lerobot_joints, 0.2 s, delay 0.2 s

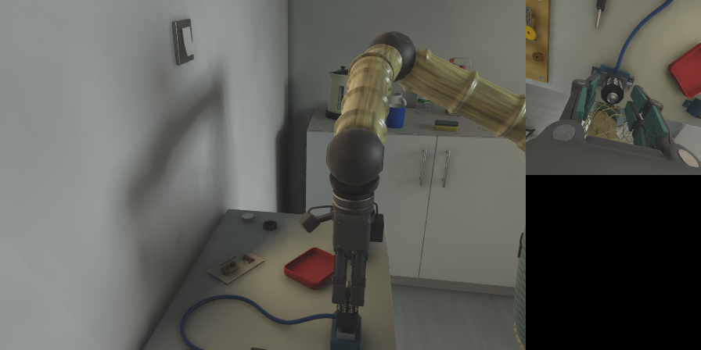R joints 115 -4 86 105 -67 -79 -95, 440 316 924, 0 0 -100, 35 -94 0, 53. Torso joints 471. Camera 221 913 1391, 50 -77 -39, -85 -53 -3
{"j1.pos": 114.9, "j2.pos": -4.0, "j3.pos": 86.5, "j4.pos": 105.1, "j5.pos": -66.8, "j6.pos": -79.1, "j7.pos": -94.5, "grip.pos": 48, "t1.pos": 471.5}

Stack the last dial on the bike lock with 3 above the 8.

{"j1.pos": 117.1, "j2.pos": 2.1, "j3.pos": 86.9, "j4.pos": 103.9, "j5.pos": -63.8, "j6.pos": -82.1, "j7.pos": -91.3, "grip.pos": 48, "t1.pos": 470.8}
